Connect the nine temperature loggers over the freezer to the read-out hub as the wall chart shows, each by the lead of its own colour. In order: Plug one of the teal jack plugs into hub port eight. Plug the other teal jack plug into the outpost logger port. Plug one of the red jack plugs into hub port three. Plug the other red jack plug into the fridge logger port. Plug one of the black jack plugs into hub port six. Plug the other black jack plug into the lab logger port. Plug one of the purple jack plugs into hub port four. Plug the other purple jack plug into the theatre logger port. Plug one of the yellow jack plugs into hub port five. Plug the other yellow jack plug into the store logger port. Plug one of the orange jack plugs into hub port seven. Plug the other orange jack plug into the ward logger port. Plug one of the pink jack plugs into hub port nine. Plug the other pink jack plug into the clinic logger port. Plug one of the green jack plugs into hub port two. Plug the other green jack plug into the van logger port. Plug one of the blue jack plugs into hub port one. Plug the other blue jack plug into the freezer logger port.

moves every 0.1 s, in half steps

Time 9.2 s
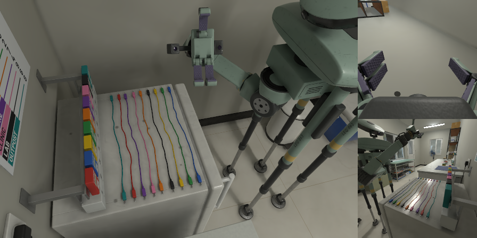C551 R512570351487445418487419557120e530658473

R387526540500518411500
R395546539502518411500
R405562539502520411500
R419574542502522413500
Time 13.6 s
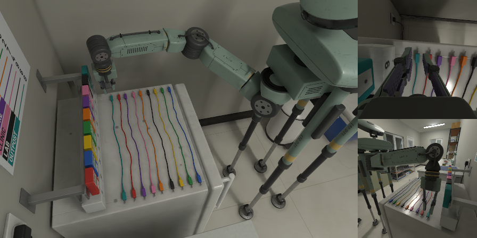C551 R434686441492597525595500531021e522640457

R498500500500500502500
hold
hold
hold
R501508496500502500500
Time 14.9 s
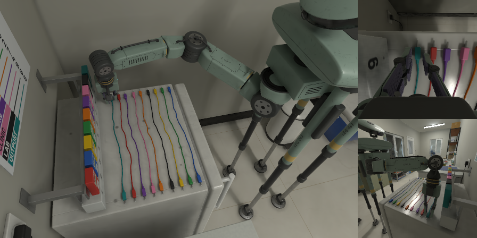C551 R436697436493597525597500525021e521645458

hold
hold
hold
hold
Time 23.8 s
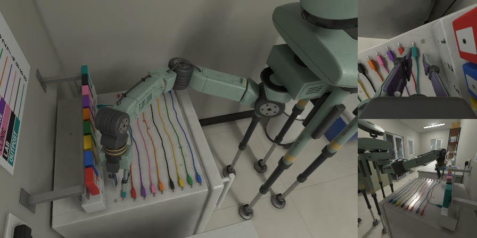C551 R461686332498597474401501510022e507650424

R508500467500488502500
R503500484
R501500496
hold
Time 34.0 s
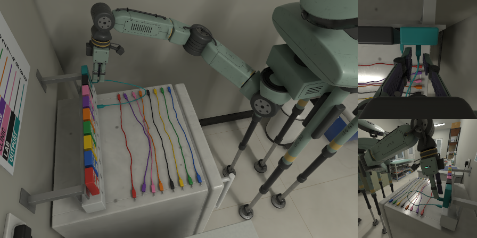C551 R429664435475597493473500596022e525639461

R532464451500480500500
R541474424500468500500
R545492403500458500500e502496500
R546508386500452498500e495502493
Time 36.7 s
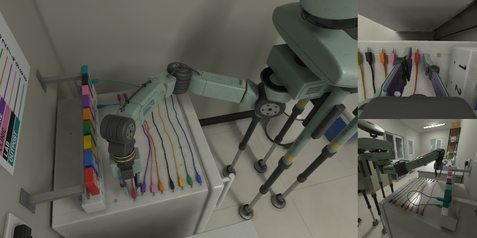C551 R471686328507597475403500475022e506653420

hold
hold
R500508502
R499518508
R497530514
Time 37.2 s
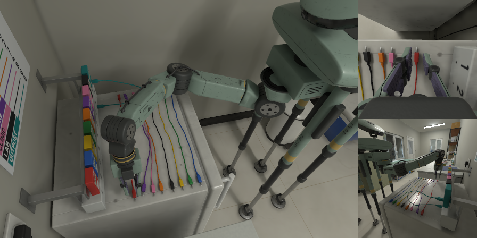C551 R470689329507597475403500475022e506654421

R499538518
R499538518
R497534518e503516525
R498524512
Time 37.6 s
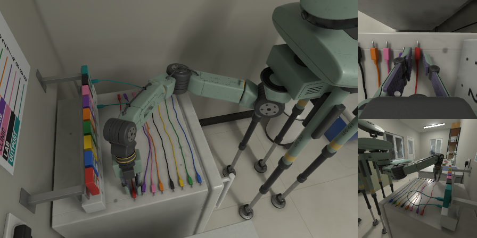C551 R470696333507597475403500475022e506658426

R499514506500498500478
hold
hold
hold
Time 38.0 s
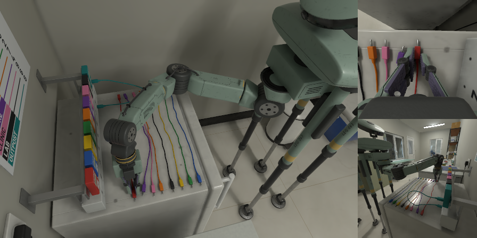C551 R470698333507597475403500474012e506659426

hold
hold
hold
hold
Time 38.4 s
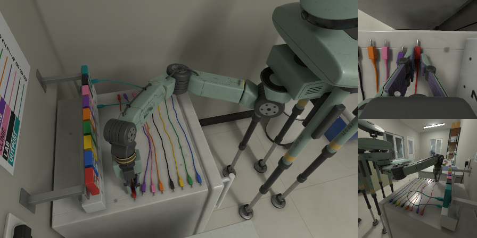C551 R470698333507597475403500474011e506659426

R500492502500502500500
R500482502500506500500
R499470504500516500500
R500464508500530500500
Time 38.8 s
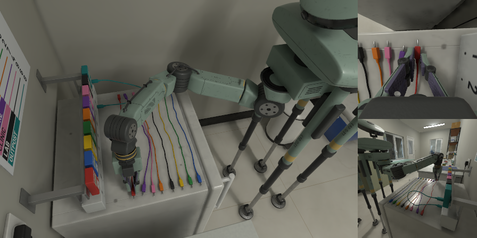C551 R470693334505597475402500483011e507657427

R500462512500544500500e510470524
R497464514500558500500e510464522
R497464516500566500500e512462523
R499466518500568500500e512462521
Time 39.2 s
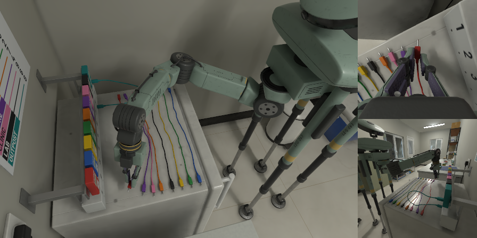C551 R469685337493597475404500526011e509650432

R498472522500570500500e513464519
R496478524500570500500e514464515
R494488531500570500500e515468519
R493498539500570500500e514472521
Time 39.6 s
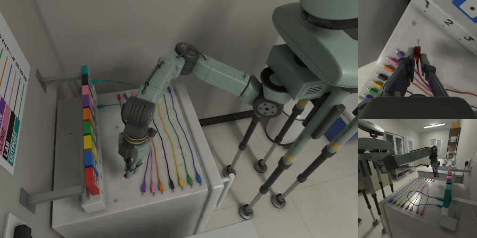C551 R469681343481597482430500571011e512642436

R487512546500570498500e514480523
R480524553500566498500e512490525
R468532549500554500500e507500520
R458534539500540500500e502506511
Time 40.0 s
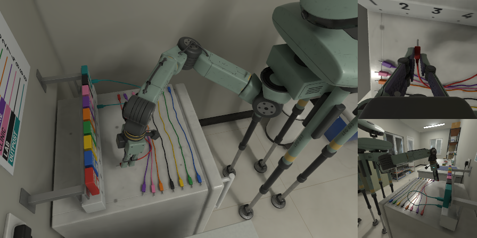C551 R463686354476597492467500595011e514640440

R451532525500524500500
R451526513500512500500
R463516503
R478506496
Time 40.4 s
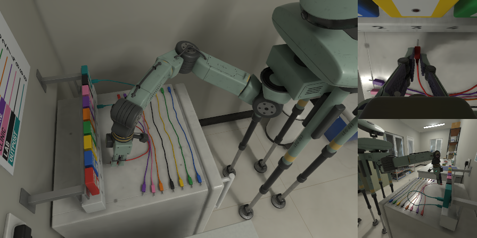C551 R454691356476597494475500597011e513643439

R491500496
hold
hold
hold
R492500499
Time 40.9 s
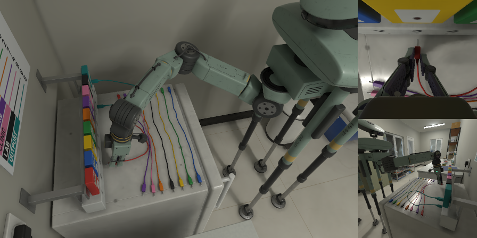C551 R453691356475597494475500597011e512643438

R484500497
R481500494
R479500494500500502500
R480502496499500504500
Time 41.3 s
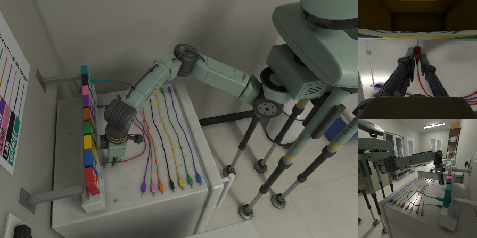C551 R450691355476597493475500597011e511644435

R480502498
R482502499
R480502498499502504500e499496494
hold
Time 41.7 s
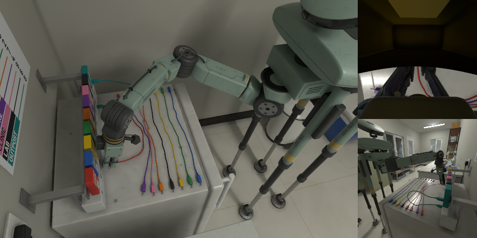C551 R448691354475597493475500597011e511644434

hold
R496500501500500502500
R502500502500500500500
hold
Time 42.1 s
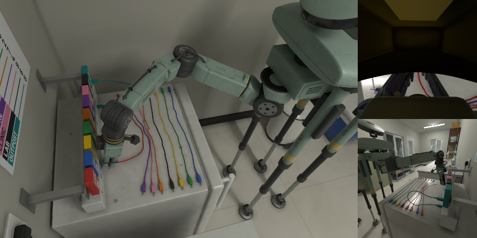C551 R448691354475597493475500597011e511644434

R502498502
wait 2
R502498502502502500511
hold
R502500502500500500500
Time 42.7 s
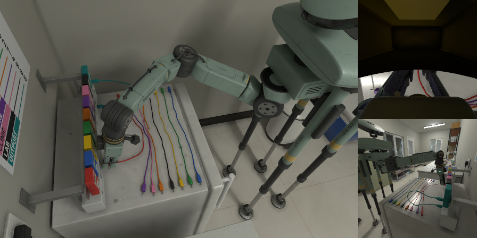C551 R448691354475597494476500597016e511644434

hold
hold
hold
R502494498
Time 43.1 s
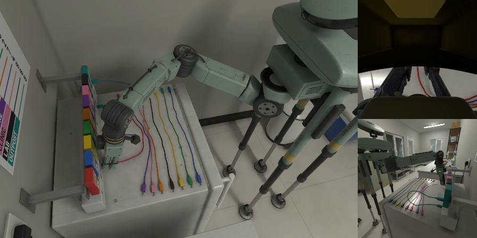C551 R448691354475597493475500597022e511644434

R508484501
R512468512500504500500
R512454533500512500500
R507444558500522500500e522464533
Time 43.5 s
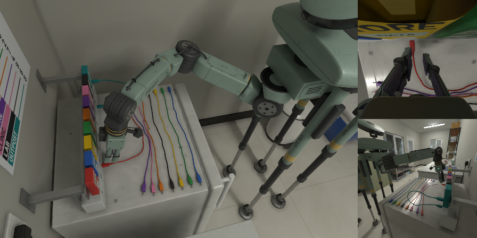C551 R450683359474596495481500598022e513641437

R502444586500534500500e530460544
R496442609500544498500e535462551
R490448620500548498500e537468552
R486452628500552498500e536470547
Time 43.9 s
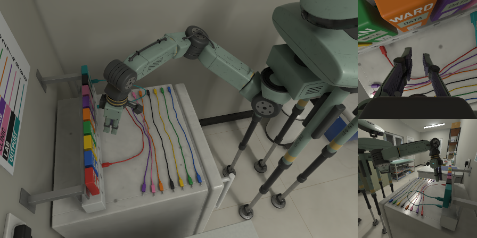C551 R449672383474597503514500599022e520633448

R484452627500552500500e535474541
R484452629502552500500e534474535
R486456632502552500500e531476528
R486464632500552500500e528480526
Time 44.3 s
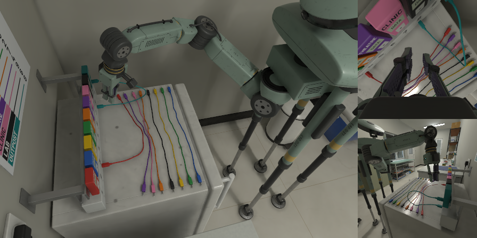C551 R446662411477597513551501586022e527628456

R485474634500554500500e522488522
R484490629502552500500e517494519
R485508623502552498500e511502516
R486534607502552498500e503514515
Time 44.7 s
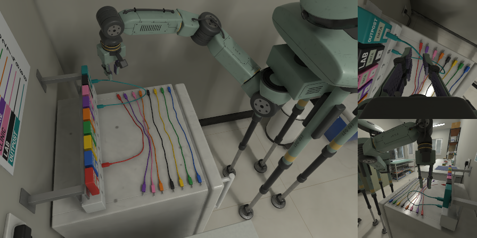C551 R443661438485597520580500560022e531626461

R489564581502552500500e497528516
R492588553502550500500e493538517
R495600526500544500500e487542514
R496588509500534502500e488536510
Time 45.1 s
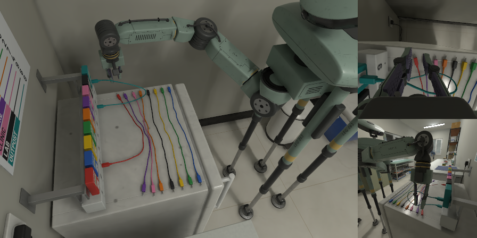C551 R441680448493597524596500529022e530634464

R499566504502524500500e491526504
R500534502502514500500
R500512500
hold
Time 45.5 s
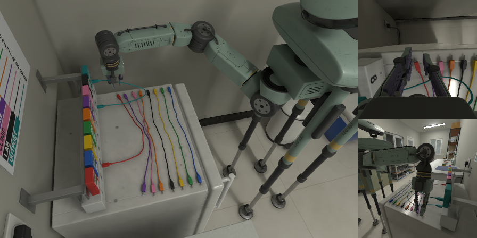C551 R441686449495597526598500520022e528637464

hold
hold
R498506500500492500500
R496516497500484500500
R495528493500474500500
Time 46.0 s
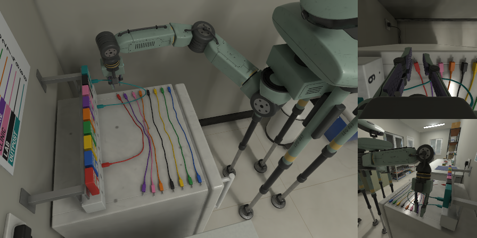C551 R441688449493596525597500526022e529638465

R496534487500466500500
R504534478500470500500
R512530468498478500500
R515522462498486500500e507502507
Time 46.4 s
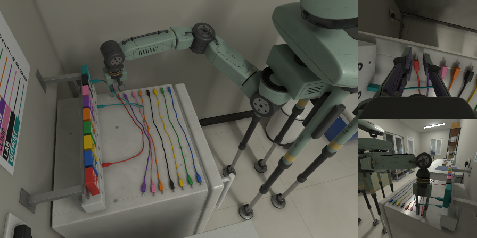C551 R441695444488597523589500546022e530642469

R517514464
R515510476500500500500
R509508485500500500478
hold
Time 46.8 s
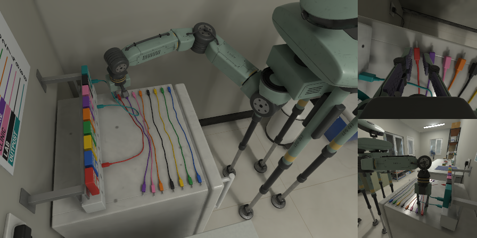C551 R444697439487597523588500548022e531642469

hold
hold
hold
hold
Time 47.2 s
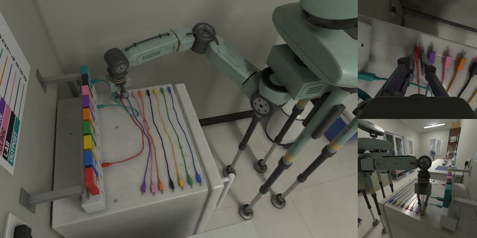C551 R444698438488597523588500548011e531642469

hold
hold
R502490498
R510480500
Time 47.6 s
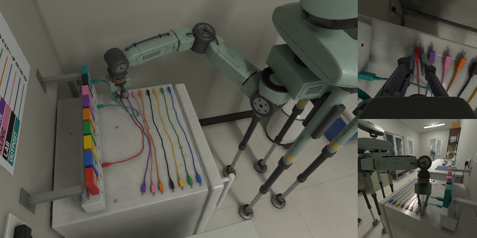C551 R445697438488597523588500548011e531642469

R531470506500498500500
R555464512500494500500e545472533
R584462518500488500500e570468550
R608460518500482498500e591470560
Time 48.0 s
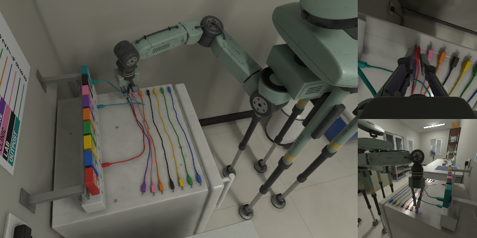C551 R456690440486596522585501552011e540636476

R617458508498472498500e597476557
R614456489498462498500e589480545
R598456455501454496500e562486528
R577460425501450496500e525488507
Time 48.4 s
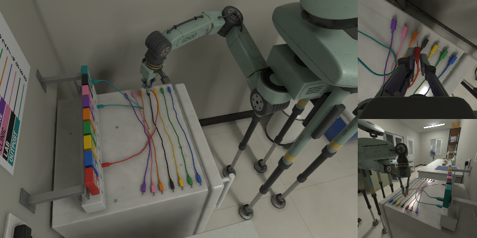C551 R479680438480596518569501573011e559632486

R554470394501450496500e490488490
R540476375498452498500e462488475
R533480366498452498500e438500464
R532480363498452500500e419518456
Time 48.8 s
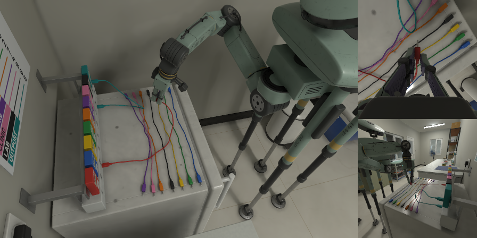C551 R489675413476597510539500592011e553630481

R530480363500452500500
R530482363500452500500
R531482365498452500500e434484429
R529480369498454500500e439482423
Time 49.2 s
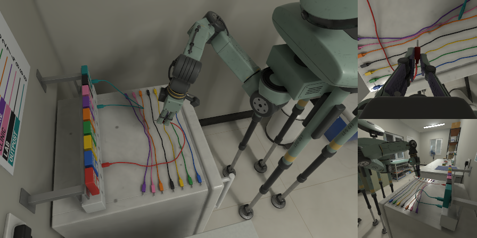C551 R496671384474597502504499600011e536629468

R516480373498460500500e431496412
R499482374498466500500e423518402
R471484381498474500500
R446486388498484500500
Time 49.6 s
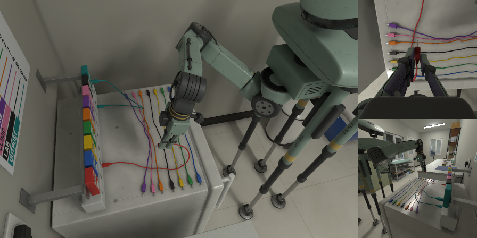C551 R495667357475597495479500598011e521630447

R422490396
R406496405e470498399
R399504422499500504500e478504408
R398510434e481512415
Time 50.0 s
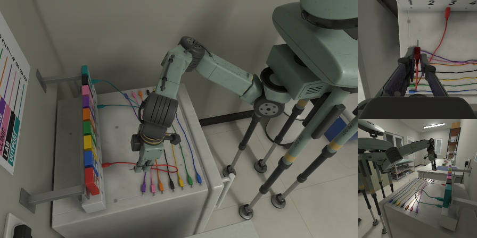C551 R477666336477597494475500597011e514630424

R413512455e487516439
R426512470e491512451
R450508485
R471504494
